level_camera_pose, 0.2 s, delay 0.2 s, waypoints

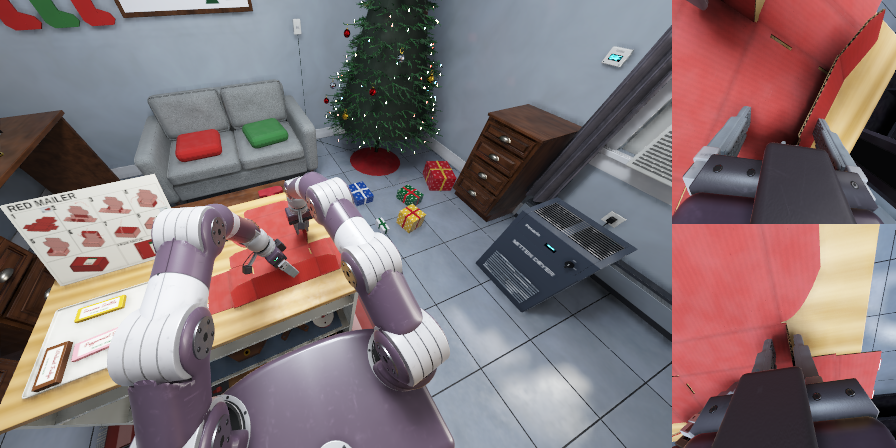R -139 704 577, -3 100 5, 92 1 39, 28. L -177 719 418, 38 92 5, 61 -21 -77, 90. Base. Head -21 49. Camera 1543, 0 76 65, 100 0 0
R465676394497600505592501539028 L456680355538592505561479423090 B500500500 E500500

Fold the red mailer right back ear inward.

R467676395497600505592500539014 L456682354537593506561480423090
